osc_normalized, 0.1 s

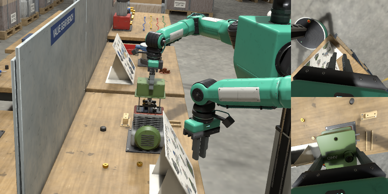R 428 -405 316, 2 -2 -100, -24 -97 1, 94. L 452 323 320, -1 0 -100, 92 39 -1, 19. Base. Camera 924 1455 933, -23 -91 -34, -97 23 6

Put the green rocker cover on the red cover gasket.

[-0.014, -0.041, -0.058, 0.000, 0.000, 0.000, -0.54, 0.000, 0.000, 0.000, 0.000, 0.000, 0.000, 0.65, 0.000, 0.000, 0.000]
